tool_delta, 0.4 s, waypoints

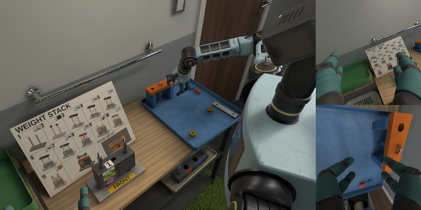R 114 727 968, -17 95 27, -62 -31 72, 58, tips 18 -37 131, 19 37 131, -19 37 131, -19 -37 131. L -194 455 209, -51 7 86, 83 32 47, 112, tips 19 66 131, 19 -66 131, -19 -66 131, -19 66 131. Base. Camera 871, 2 66 75, 100 -3 0

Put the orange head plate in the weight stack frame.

R531580510520506500501t500500500i500500500m500500500r500500500 L500500500500500500500 B500500500
